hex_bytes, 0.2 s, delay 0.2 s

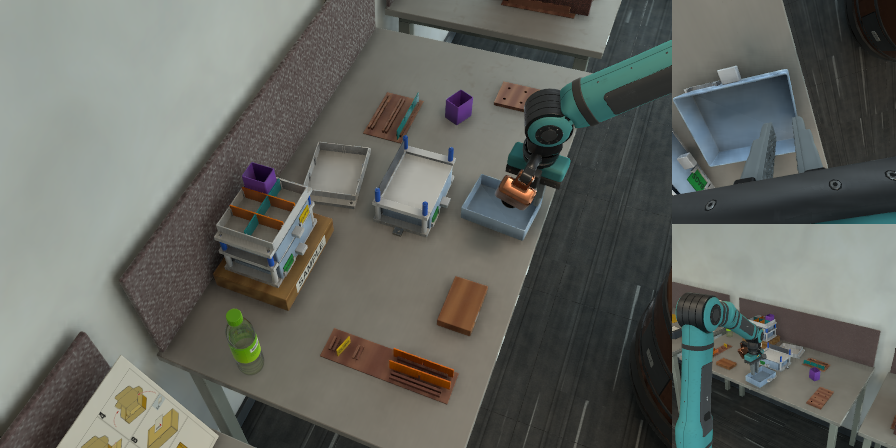R 316 1145 949, -1 100 0, 87 1 -49, 20. Camera 1860, -6 78 62, 100 8 0

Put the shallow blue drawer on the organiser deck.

8017FF80A800800800D19
